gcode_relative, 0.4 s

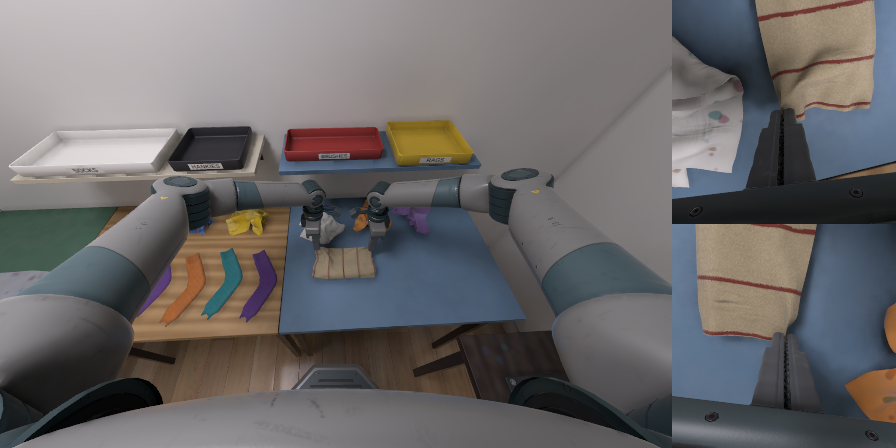R 609 -141 52, -11 0 -99, 99 0 -11, 2. L 613 75 55, -11 0 -99, -99 1 11, 2. Base. Head 0 52. Camera 133 0 807, 62 0 -79, 0 -100 0

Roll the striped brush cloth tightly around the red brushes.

T1 G91 G1 X0.1 Y0.8 Z-4.2 A0.0 B-0.4 C0.0 S5.2
T2 G91 G1 X-0.1 Y-0.3 Z-4.2 A0.0 B-0.4 C0.0 S5.0
